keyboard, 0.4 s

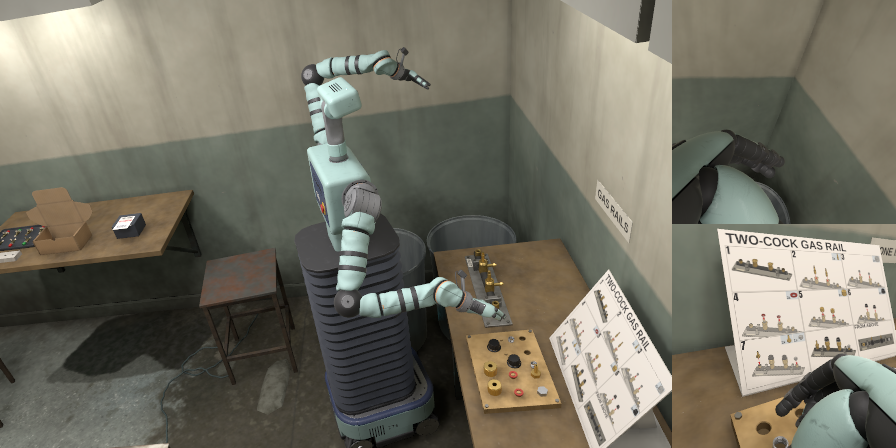R 319 1192 1258, 52 75 41, 65 -3 -76, 20, tips 13 17 104, 13 62 105, 5 36 63. L 243 689 2018, 76 53 -37, -20 -36 -91, 81, tips 13 10 103, 18 -89 104, 3 -89 105. Base. Camera 1287, -8 53 85, 99 16 0

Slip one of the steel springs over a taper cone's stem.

R> d4 f42 s44 i5 e8 l4
